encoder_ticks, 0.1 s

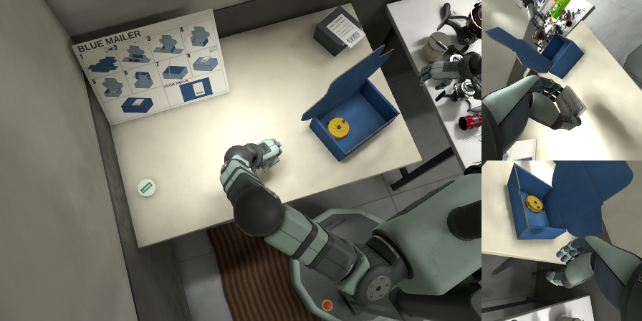R joints 157 41 -36 122 -22 -13 -85, 381 -362 143, -1 0 -100, 77 64 -1, 33, tips 12 17 104, 18 62 105, 3 62 105, -11 63 102. L joints 133 28 2 108 -19 -29 -94, 449 194 136, 0 0 -100, -11 99 0, 55, tips 13 -6 105, 18 -73 105, 3 -73 105, -11 -72 102. Torso joints 758. Base. Camera 195 436 1291, 24 -14 -96, -53 -85 -1
3838,2512,1643,3436,1800,1895,1083,33,12,17,104,18,62,105,3,62,105,-11,63,102,3560,2361,2068,3272,1833,1717,980,55,13,-6,105,18,-73,105,3,-73,105,-11,-72,102,758,0,0,2048

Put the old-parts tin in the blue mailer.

3840,2511,1642,3437,1799,1893,1084,33,13,17,104,18,62,105,3,62,105,-11,63,102,3598,2320,2137,3326,1867,1758,1044,40,13,-27,102,17,-62,105,3,-66,104,-11,-70,102,757,0,0,2048
